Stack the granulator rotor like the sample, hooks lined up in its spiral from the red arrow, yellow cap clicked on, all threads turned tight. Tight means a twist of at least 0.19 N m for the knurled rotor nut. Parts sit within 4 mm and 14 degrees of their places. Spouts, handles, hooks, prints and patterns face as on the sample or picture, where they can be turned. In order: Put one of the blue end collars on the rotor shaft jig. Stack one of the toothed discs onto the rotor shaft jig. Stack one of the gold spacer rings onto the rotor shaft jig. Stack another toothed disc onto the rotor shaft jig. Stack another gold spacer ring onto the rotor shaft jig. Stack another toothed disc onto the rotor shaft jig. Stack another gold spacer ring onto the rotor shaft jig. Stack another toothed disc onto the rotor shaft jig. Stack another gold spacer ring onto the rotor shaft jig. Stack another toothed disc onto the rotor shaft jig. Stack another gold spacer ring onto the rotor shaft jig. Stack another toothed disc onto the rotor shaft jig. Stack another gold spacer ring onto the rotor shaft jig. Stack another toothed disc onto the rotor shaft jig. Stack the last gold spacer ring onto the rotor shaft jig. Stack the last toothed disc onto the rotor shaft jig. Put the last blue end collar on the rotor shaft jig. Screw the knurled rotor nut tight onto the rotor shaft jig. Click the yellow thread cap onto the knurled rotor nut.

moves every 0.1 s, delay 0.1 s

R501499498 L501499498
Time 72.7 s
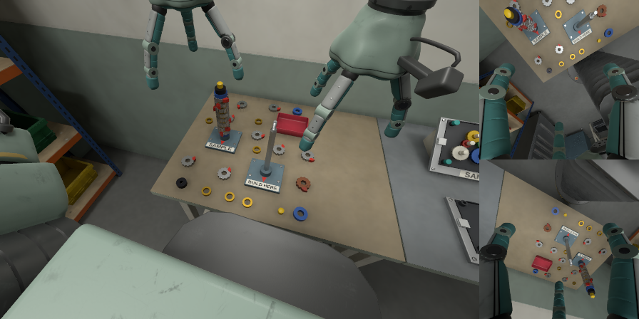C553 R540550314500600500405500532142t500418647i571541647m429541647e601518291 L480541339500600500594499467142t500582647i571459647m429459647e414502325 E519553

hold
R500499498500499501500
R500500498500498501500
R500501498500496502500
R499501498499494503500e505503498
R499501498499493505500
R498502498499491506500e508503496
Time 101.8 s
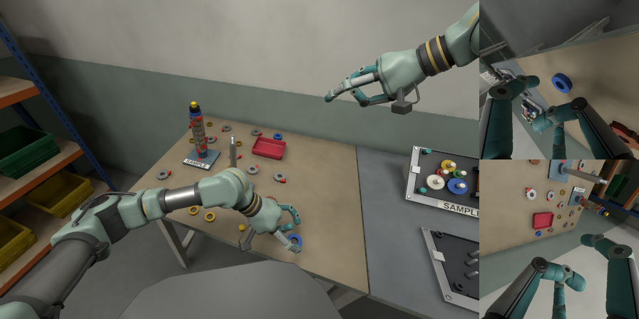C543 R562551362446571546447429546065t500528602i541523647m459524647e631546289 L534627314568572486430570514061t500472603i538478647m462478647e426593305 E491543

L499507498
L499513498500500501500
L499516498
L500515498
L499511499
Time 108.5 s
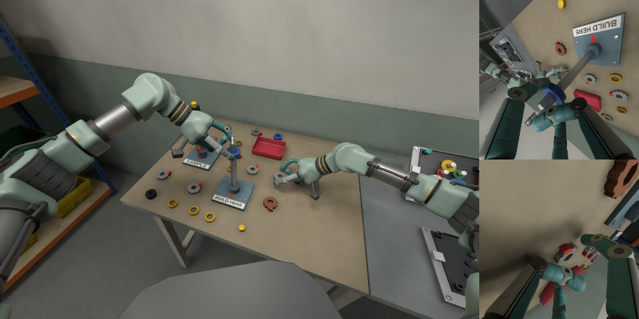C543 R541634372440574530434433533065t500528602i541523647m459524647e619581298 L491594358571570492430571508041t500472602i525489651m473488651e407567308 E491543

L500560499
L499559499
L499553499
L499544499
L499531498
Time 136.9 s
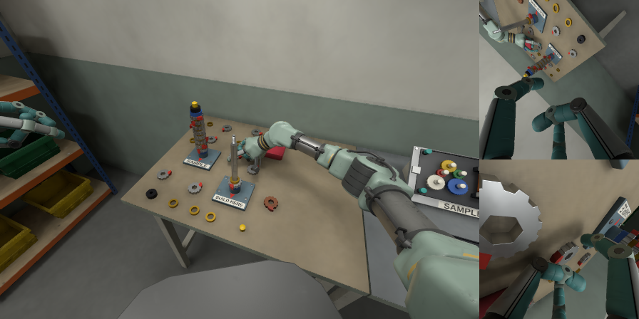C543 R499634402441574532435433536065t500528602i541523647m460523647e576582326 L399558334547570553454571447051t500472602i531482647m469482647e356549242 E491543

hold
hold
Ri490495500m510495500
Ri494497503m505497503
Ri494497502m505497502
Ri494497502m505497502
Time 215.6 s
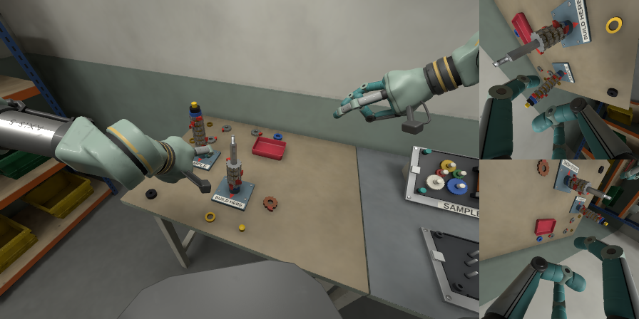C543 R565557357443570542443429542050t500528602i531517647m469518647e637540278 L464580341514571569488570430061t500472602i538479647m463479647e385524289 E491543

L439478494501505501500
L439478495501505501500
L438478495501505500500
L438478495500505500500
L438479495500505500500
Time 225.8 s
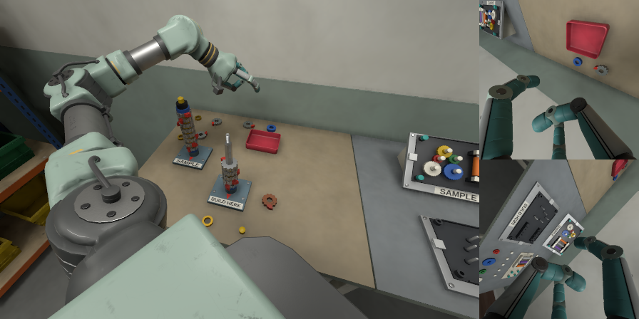C547 R641556250502570571502429570050t500528602i531517647m469518647e617539146 L502577409568570523434571476061t500472602i538479647m463479647e412550348 E546547

L463531541501491500500
L462532539501490500500
L461533537501489499500
L461535535501488499500
L459537531501487499500
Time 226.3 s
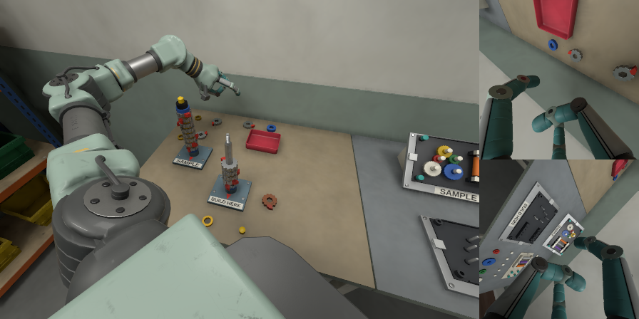C547 R641556250502570571502429570050t500528602i531517647m469518647e617539146 L486591428564569533439572467061t500472602i538479647m463479647e412552348 E546547

L457537527501487500500
L455538523501486500500
L453538519501485500500
L452538516501484499500
L452538513501484499500
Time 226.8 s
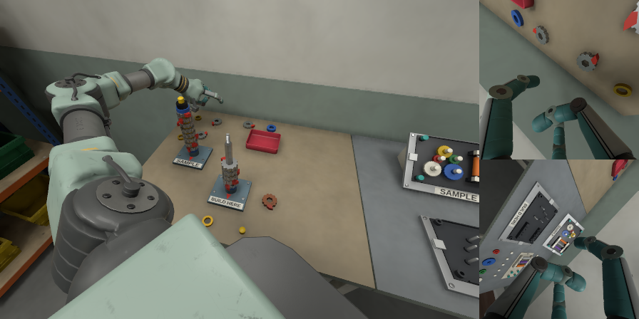C547 R641556250502570571502429570050t500528602i531517647m469518647e617539146 L466609440557568546448573456061t500472602i538479647m463479647e410554347 E546547

L454536512501484499500
L459534510501485500500
L470526507501488500500
L481519503501491500500
L491510501
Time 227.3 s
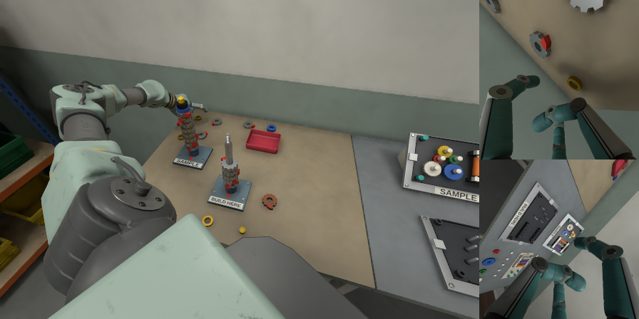C547 R641556250502570571502429570050t500528602i531517647m469518647e617539146 L449624445546567558459574447061t500472602i538479647m463479647e410557346 E546547

hold
hold
hold
hold
hold
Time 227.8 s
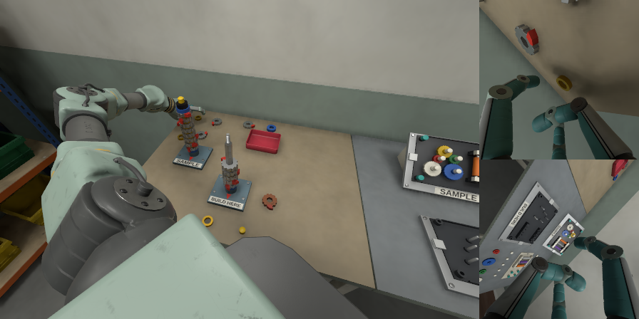C547 R641556250502571571502429570050t500528602i531517647m469518647e617539146 L447626445544567560461574446061t500472602i538479647m463479647e411558346 E546547

hold
hold
L500497498
hold
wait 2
L500503499
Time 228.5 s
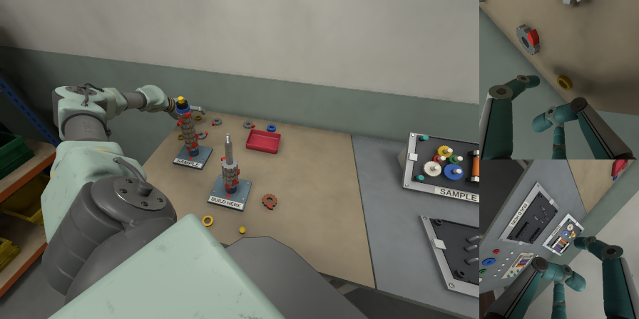C547 R641556250502570571502429570050t500528602i531517647m469518647e617539146 L447626445544567560461574446061t500472602i538479647m463479647e410557346 E546547

L499507499
L499513499
L499515499
L499515499
L500511498
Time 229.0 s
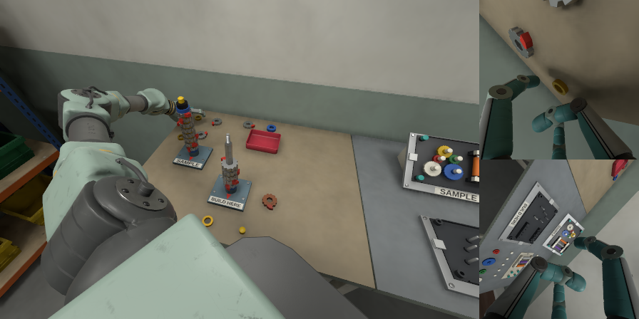C547 R641556250502570571502429570050t500528602i531517647m469518647e617539146 L447631445544567560461574446061t500472602i538479647m463479647e412561347 E546547

hold
hold
L500499499
hold
hold
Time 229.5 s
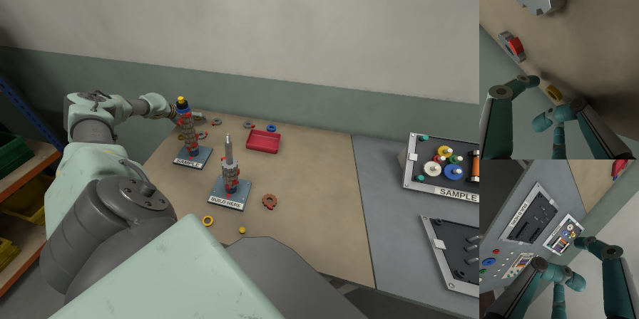C547 R641556250502570571502429570050t500528602i531517647m469518647e617539146 L447633445544567560461574446061t500472602i538479647m463479647e413562347 E546547

Li494503500m505503500
Li497501501m503501501
Li497501501m503501501
Li497501501m503502501
Li497502501m503502501
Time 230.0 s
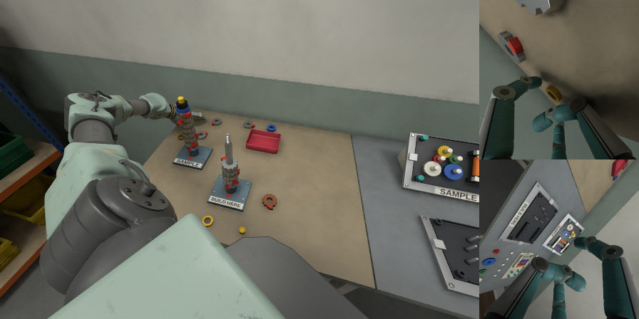C547 R641556250502570571502429570050t500528602i531517647m469518647e617539146 L447633445544567560461574446055t500472602i534480648m466480648e413562347 E546547

Li497502501m503502501
Li497502501m503502501
Li497502501m503502501
Li497502501m503502501
Li497502501m503502501
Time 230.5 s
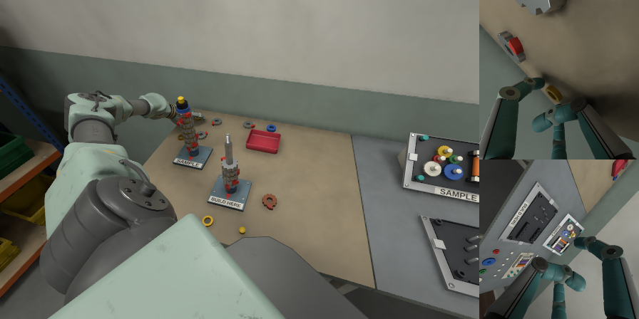C547 R641556250502570571502429570050t500528602i531517647m469518647e617539146 L447633445544567560461574446048t500472602i529483649m471483649e413562347 E546547

Li497502501m503502501
Li496502501m504502501
Li495502500m504502500
Li495503499m505503499
Li494503499m506504499
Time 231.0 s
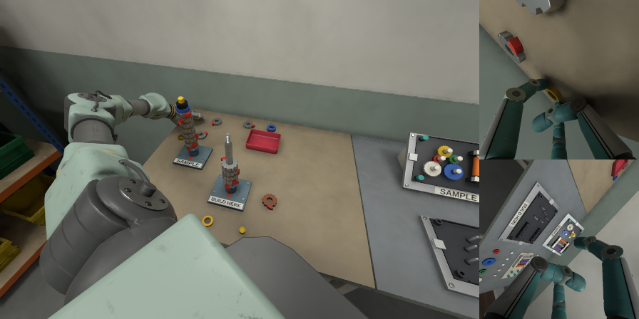C547 R641556250502570571502429570050t500528602i531517647m469518647e617539146 L447633445544567560461574446041t500472602i524486650m475485650e413562347 E546547

Li495504499m506504499
Li495504499
Li495504498m506504498
L499499498
L499495498
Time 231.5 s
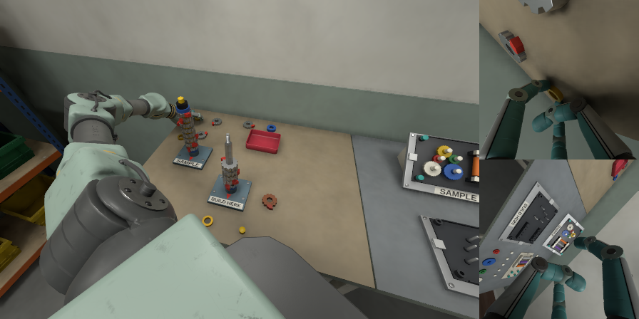C547 R641556250502570571502429570050t500528602i531517647m469518647e617539146 L447633445544567560461575446037t500472602i522488650m477487650e412562347 E546547

L499491498i495502499
L500483499500502500500
L501474498500504500500i495500499m505500499
L503461495500508500500
L505450491500511500500
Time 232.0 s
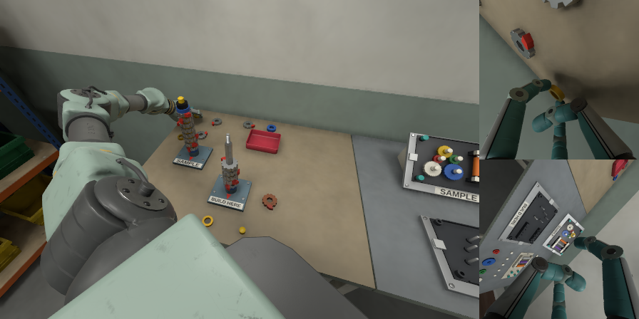C547 R641556250502571571502429571050t500528602i531517647m469518647e617539146 L448625444547567558458574448036t500472602i522490650m478489650e410558346 E546547

L507441486501514500500
L508437482501515500500
L509437477500516500500
L510438473500515500500
L511441468500515500500
